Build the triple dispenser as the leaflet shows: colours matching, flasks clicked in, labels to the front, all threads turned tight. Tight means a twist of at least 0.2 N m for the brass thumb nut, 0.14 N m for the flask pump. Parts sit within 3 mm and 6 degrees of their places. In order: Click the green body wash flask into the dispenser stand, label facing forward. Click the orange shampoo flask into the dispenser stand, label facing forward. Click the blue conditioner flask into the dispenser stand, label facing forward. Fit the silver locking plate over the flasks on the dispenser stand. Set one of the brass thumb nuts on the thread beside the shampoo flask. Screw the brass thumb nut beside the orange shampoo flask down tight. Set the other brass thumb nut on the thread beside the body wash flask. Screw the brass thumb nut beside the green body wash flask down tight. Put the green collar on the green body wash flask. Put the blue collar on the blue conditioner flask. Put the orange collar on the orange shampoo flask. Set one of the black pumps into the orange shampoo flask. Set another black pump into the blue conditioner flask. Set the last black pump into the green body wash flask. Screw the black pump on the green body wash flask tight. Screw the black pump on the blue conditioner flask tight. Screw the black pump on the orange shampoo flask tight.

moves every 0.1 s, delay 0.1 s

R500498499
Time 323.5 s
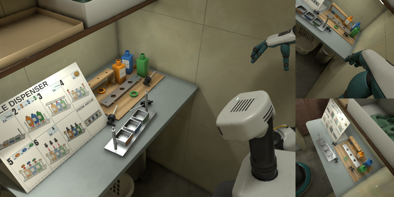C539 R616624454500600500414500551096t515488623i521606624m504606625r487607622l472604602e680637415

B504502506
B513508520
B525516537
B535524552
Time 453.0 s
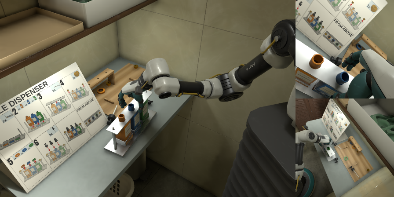C539 R486668443500600499412501548061t515509624i524584625m506585626r490542564l478539559e581648450

R501486506495508496500
R503487516496511493500r500499501
R505487530497515491500
R506487543499518490500
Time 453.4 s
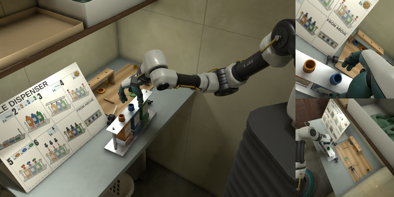C539 R487662446505600493418509557061t515509624i524585625m506584626r490540566l478539559e577644454

R507490552502519492500
R506495556504520495500
R506502555505521499500
R505508555507521502500
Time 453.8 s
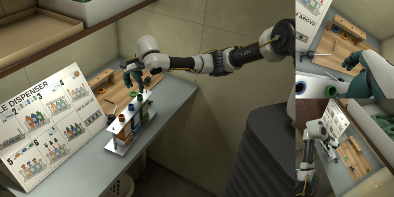C539 R490659467514599491438516577061t515509624i524585625m506584626r490540566l478539559e575630469

R505513554508521504500
R505516553508521506500
R506518550507520508500
R506519546506519508500
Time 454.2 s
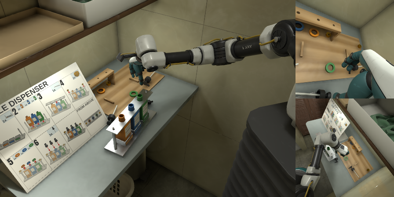C539 R492664491507600497464506593061t515509624i524585625m506584626r490540566l478539559e579624476

R506516539506516507500
R505512528504512506500
R503507516503508504500
R502502507
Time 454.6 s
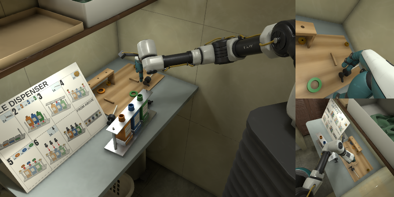C539 R494672508497600503487496599061t515509624i524585625m506584626r490540566l478539559e581624477

R501500500501501501500
hold
hold
B503497500
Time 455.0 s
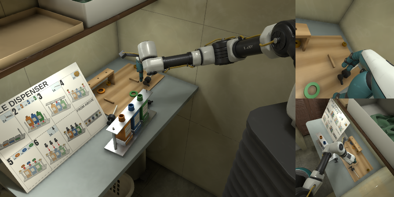C539 R494673510495600505490494599061t515509624i524585625m506584626r490540566l478539559e581625476

B510488499
B520476499
B528465498
B533459498
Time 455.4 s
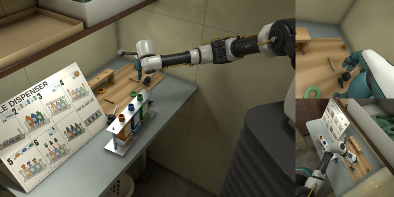C539 R492671512495600506490494599061t515509624i524585625m506584626r490540566l478539559e575625480

B533460498
B528465498
B520475499
R507491494 B510488500
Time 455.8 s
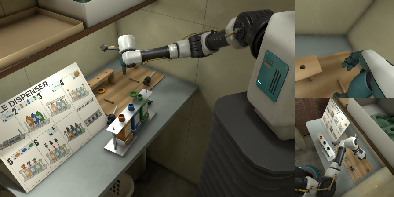C539 R471674528496600505491495599061t515509624i524585625m506584626r490540566l478539559e559625493

hold
hold
hold
hold
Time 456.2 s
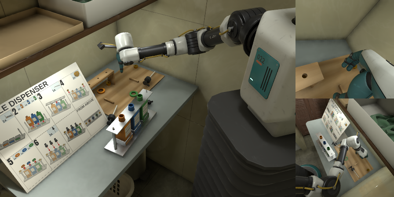C539 R470672529495600506491494599061t515509624i524585625m506584626r490540566l478539559e557624496

hold
hold
hold
hold
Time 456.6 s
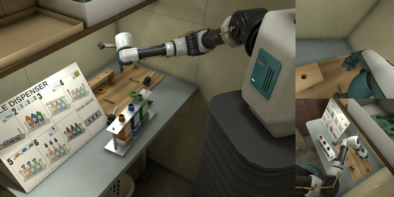C539 R469673530496600505491494599061t515509624i524585625m506584626r490540566l478539559e556625495

hold
hold
R503501506500500499500t500510500i500491500m500490500
R506504514500501498500t500513500i500488500m500488500
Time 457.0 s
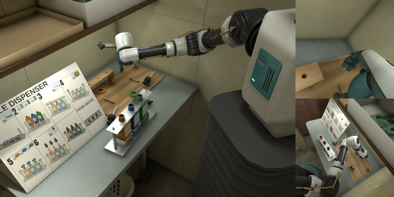C539 R470672529495600505491494599061t515509624i524585625m506584626r490540566l478539559e556625495

R511508523501501498500t500512500i500488500m500488500
R514510529501502497500t500503500i500495500
R517511534501502497500t500502500i500496500
R518511537501502497500t500503500
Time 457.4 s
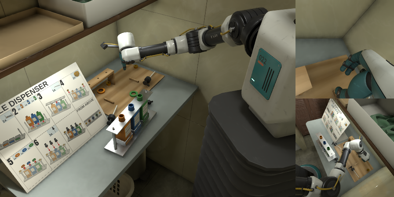C539 R473676539499600506493494600035t515521624i524571626m506570626r490540566l478539559e557622497

R519512539t500502499m500498499
R518512537500501499500t501507498i500496499m500496498r500500498l501501499
R518512533500502499500t500501500i500500499m501500500r499500500l501500501
R516510529500502500500i500501500r500500501
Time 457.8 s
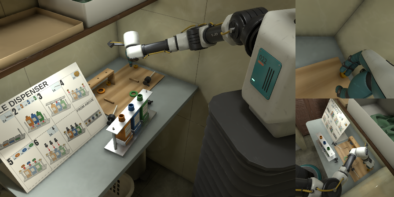C539 R481682555502600506494494600028t515525623i524568625m506568625r490540565l478539559e558620499

R512508520499502501500m500502501r500500501l500500501
R509506513498502501500
R505504507497503502500
R503503502496503502500
